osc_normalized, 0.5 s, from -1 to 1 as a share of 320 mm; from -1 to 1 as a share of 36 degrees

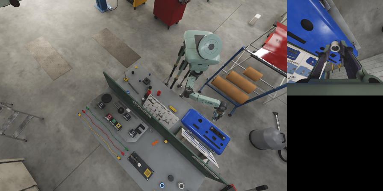R 794 169 193, 33 11 -94, -18 98 5, 27. Base. Camera 1151 -682 1581, -39 3 -92, -5 100 5

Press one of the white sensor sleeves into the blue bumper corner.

[0.317, -0.127, -0.163, -0.088, 0.129, -0.012, 0.69, 0.000, 0.000, 0.000]
